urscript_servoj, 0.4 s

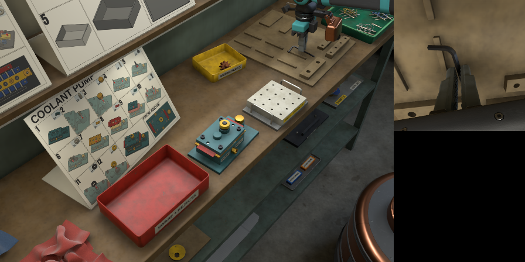R joints 22 9 97 -1 81 167, 667 -251 38, -12 2 -99, -16 -99 0, 7. Camera 455 1112 961, 30 -63 -72, -90 -43 -1
servoj([0.3845, 0.1588, 1.6885, -0.0220, 1.4063, 2.9217])
rq_move(240)

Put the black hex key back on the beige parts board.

servoj([0.3960, 0.1666, 1.6632, -0.0241, 1.4233, 2.9105])
rq_move(237)
